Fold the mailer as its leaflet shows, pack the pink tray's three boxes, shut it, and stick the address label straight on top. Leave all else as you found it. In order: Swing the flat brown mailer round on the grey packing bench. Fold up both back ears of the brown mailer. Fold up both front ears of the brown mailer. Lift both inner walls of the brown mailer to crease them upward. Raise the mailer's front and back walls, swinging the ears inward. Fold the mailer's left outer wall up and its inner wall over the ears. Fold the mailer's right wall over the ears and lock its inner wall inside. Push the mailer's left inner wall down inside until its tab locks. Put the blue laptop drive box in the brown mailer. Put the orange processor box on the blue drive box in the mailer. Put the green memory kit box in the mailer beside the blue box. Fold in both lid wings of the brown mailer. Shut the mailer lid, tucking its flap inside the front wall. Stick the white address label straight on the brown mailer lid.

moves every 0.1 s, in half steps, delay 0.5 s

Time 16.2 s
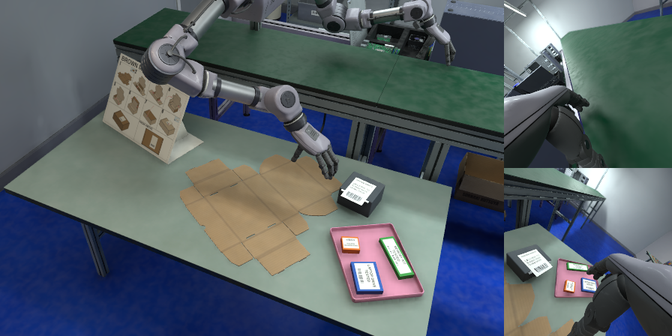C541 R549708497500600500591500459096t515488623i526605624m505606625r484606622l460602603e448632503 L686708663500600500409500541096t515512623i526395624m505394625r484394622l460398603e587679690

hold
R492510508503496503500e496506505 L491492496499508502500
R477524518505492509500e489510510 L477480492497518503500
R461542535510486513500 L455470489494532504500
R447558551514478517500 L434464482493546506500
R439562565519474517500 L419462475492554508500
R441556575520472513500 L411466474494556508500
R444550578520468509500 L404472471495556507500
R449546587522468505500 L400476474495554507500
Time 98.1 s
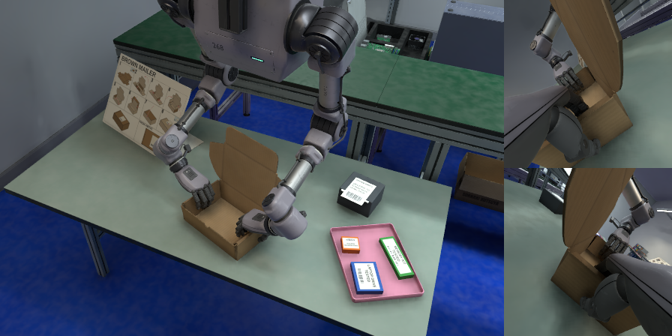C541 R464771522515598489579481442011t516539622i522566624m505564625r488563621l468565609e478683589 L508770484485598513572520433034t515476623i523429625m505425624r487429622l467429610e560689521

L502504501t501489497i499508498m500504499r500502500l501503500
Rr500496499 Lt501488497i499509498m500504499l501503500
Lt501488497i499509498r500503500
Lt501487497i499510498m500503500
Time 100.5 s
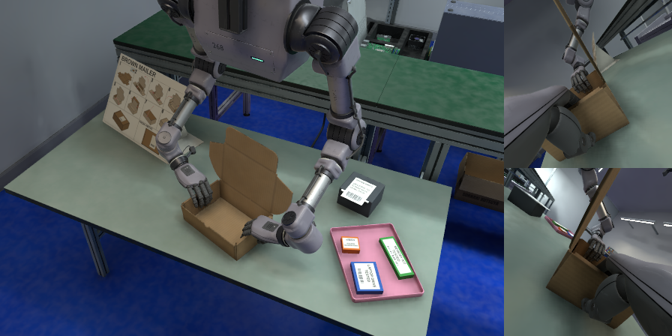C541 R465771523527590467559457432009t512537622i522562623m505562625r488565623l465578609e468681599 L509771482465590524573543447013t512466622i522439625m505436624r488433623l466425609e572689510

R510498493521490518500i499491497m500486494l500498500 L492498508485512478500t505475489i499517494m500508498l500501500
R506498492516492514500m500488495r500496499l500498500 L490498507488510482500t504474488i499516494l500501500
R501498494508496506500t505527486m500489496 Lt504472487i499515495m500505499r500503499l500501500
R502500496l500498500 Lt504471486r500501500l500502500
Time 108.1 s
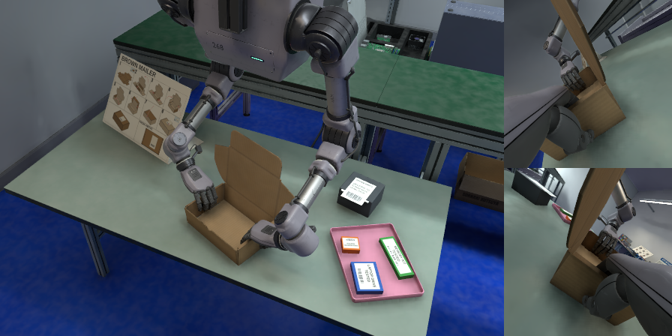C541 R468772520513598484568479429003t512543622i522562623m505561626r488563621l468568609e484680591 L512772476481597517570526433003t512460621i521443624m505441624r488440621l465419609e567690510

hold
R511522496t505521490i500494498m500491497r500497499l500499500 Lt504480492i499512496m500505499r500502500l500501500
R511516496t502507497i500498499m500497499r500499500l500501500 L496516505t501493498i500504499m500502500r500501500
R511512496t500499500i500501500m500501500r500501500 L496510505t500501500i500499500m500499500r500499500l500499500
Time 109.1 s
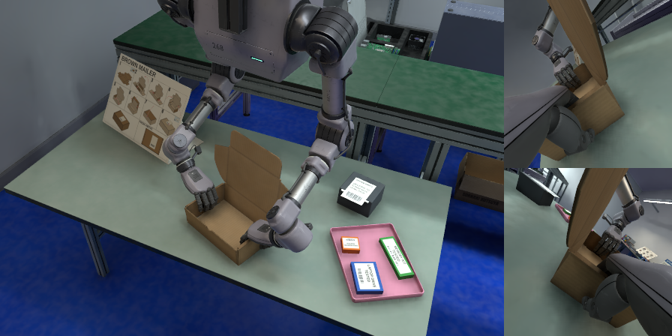C541 R468773520513598486569481430007t512540622i522561622m505561625r488562621l468566609e485681589 L512773476486598514569519430006t513461621i522441624m505440624r488439621l465422609e563691513

R507450505499500497500t503479501i502518502m500514499r499510500l498509500 L506450507t502519502i501488501m500488501r499488501l498492499
R503438508497500497500t503480501i501512501m500512499r499507500l499505500 L507438505t501513502i501491501m500491501l499496499
R506432511491500492500t502486501i500505501m500507500 L509432508t501506501l500499500
R508436512487500485500t500498500i500499500m500501500r500501500l500499500 L510436511i500498500m500498500l500501500
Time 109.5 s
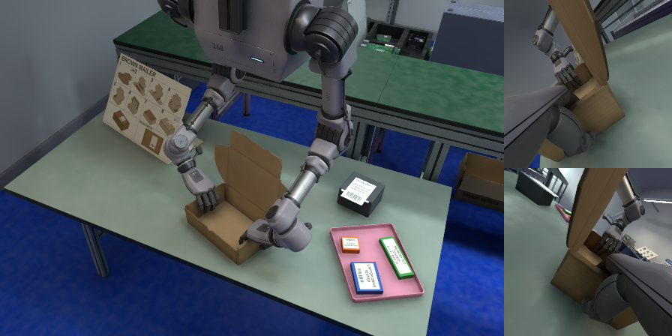C541 R469772519513598486569481430013t512536622i522564623m505564625r488565621l467569609e485681589 L512772477486598514569519431010t513464622i522439624m505439624r488438621l465419609e563691513

R505460509490498489500t499503500i500496500m500497501l500498500 L506460507
R501488503t499503500i500495500m500496501 L502488501l501502501
Ri500495500m500496500 Ll500502501
Rt500511500m500499500r500498500l500498500 Ll501503501
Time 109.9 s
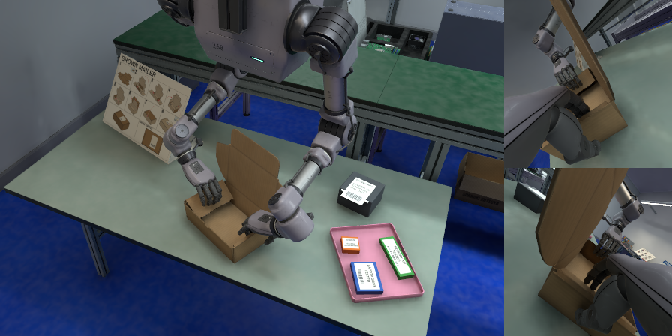C541 R470760521515598484569478431053t516514624i524583625m505581624r487576621l465579609e489676595 L513760478486598513569519430043t515483624i523425626m505425625r487424622l463410609e568688519

Rt501525497i499491499m500496499 Ll500501500
Rt503536491i499485497m500493498 Ll500502500
R501502498t503529492i499487497 Ll500500499
R501504498t502517495i499486497m500492499r500499500l500499500 L500502500l501503500
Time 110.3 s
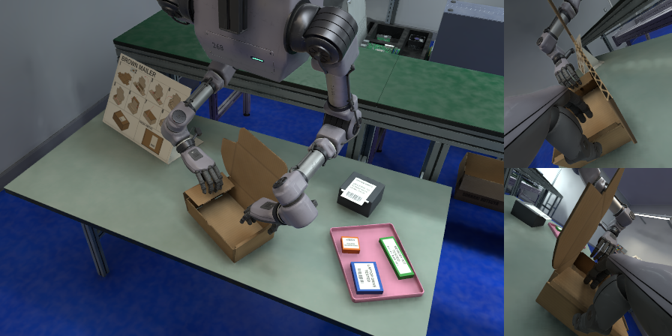C541 R471752522521595478568470433052t515512624i523579625m505579625r487577621l466577609e486674600 L514753479486598513569519430044t515483624i523424625m505424625r487424622l463411609e570687521

Rt500504499i499491499m500494500r500495500l501495500 Ll501504500
Rt500499501i500495500m500497501r501493500l501493500 Ll501504500
R500500500t499497501i500498500 Ll501504500
Rt499500500i500497500m500498500r500496500
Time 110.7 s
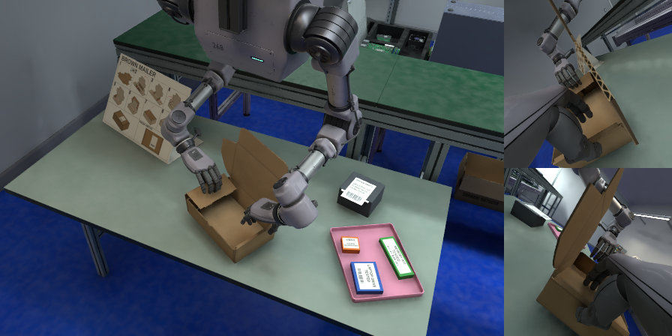C541 R471753522522595478567469433029t516530623i523574625m505575624r487575621l466576609e486674600 L514753479486598514569519430044t515483624i523424625m505424625r487424622l464414610e570687521

Rt500501500i500498500m500499500r500496500l501497500 Ll501503500
Rt500501500i500499500
Rt500500501l501497500 Ll501503500
hold
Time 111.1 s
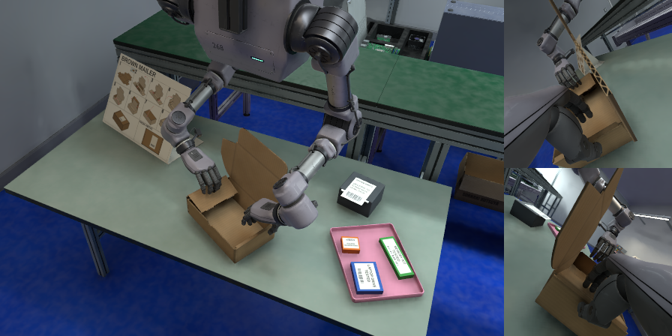C541 R471753522522595478567469433028t515528623i523570625m505571625r487570621l467570609e486674600 L514753479486598514569519430044t515483624i523424625m505424625r487424622l465419609e570687521

Ll500501500
Rm500499500r500499500l500499500
Rl500499500 Li500499500
Rr500498500 Lt500503500i500495501m500498500r500501500
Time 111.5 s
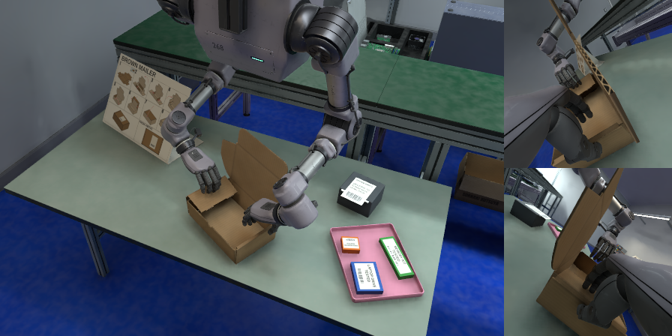C541 R471753522521595478567470433028t515526624i522569625m505570625r488565621l468567609e486674600 L514753479486598514569519430044t515483625i523424625m505424625r487424622l465422609e570687521

Rl500499500 Lt500512501i501486502m500491501r501514494l501506499
Lt500522500i502480501m500480501r502530478l505525491
Lt500524499i502476498m500474500r502533458l508539470
Lt500519497m500479499r501521455l506532455
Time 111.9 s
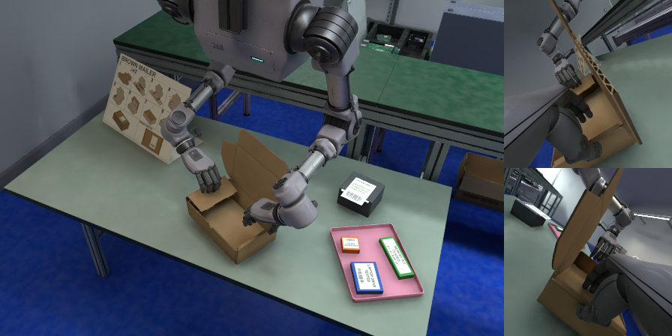C541 R471753522521595478567470433029t514525625i522568625m505570625r488564621l468565609e486674600 L514753479486598514569519430044t515483625i523424625m505424625r487424622l466423609e570687521

Lt500510498m500488499r500507467
Lr500501485l500501481
Lr500500494l500500494
Ll500499496
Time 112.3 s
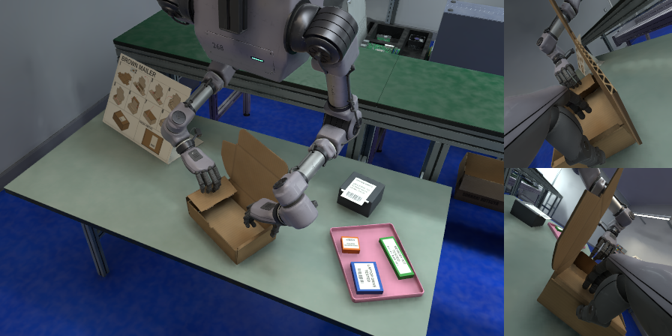C541 R471753522521595478567470433029t514525625i522568625m505570625r488563621l468564609e486674600 L514753479486598514569519430083t515502625i525403627m505406626r489453600l471448600e570687521

R500502500 L500502500
R499506502 L498510499500502500500
R499512502 L498518499500504500500
R497516503 L498526499500506500500
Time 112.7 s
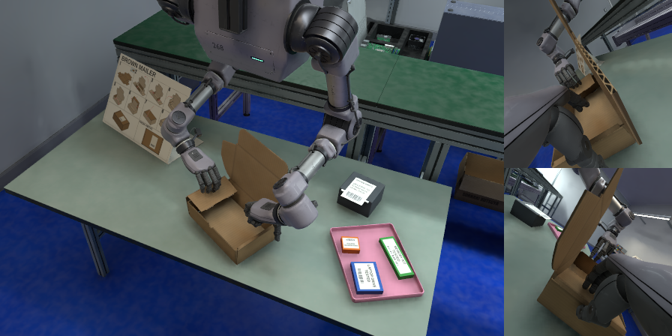C541 R471753522521595478567470433029t514525625i522568625m505570625r488563621l468564609e486674600 L514753479486598514569519430096t515512623i526395625m505394625r489460568l473463563e570687521

R497518503 L498530499500506500500
R498518504 L497532501500506500500
R499514502 L499532502498506499500
L500530500
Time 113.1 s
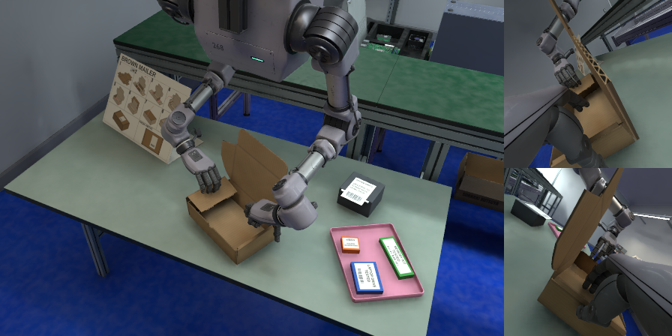C541 R471754522521595478568470433029t514525625i522568625m505570625r488563621l468564609e485675600 L514755479487598514568519429096t515512623i526395625m505394625r489460566l473463560e569687520

R498502499 L500526500
L500522500
L500520500500500500500
L501522498
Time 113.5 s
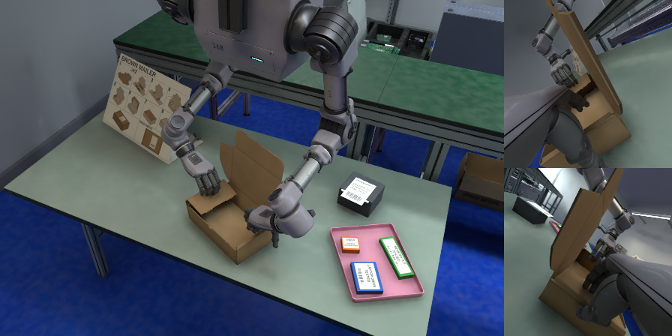C541 R471758523521595478567470433029t514525625i522568625m505570625r488563621l468564609e484675599 L513761479487598515565519427096t515512623i526395625m505394625r489460566l473463560e566688518

R500502500 L502524496r500500502
Rr500501500 L503526497
L503526497r500502505
L504524495r500503507
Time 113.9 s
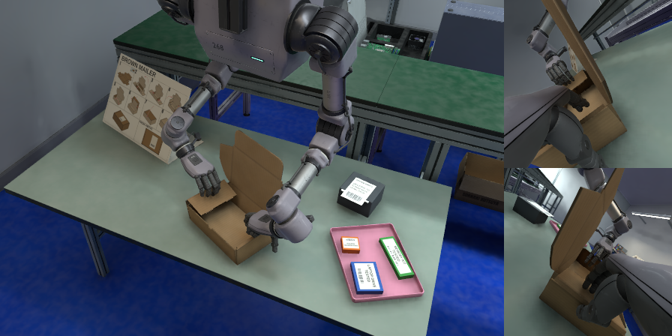C541 R470758523522595478567469433029t515526625i522569625m505570625r488563621l468564609e483676599 L513766480487598514564519426096t515512623i526395625m505394625r489459563l473463560e564689517

hold
L504518495r501503509
L504514495r501504510
L504514495r501503510
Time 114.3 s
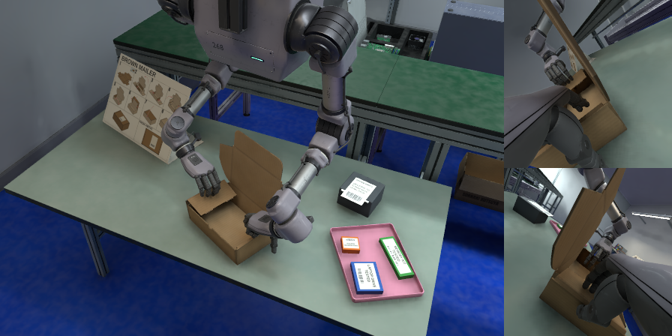C541 R470758523521595478567469433029t515526625i522569625m505570625r488564621l468564609e483676599 L513767480485598512564519425096t515512623i526395625m505394625r488457559l473463560e564689517

Lr500503509
Lr500502509
Lr500503510
Rt500500499r500501500
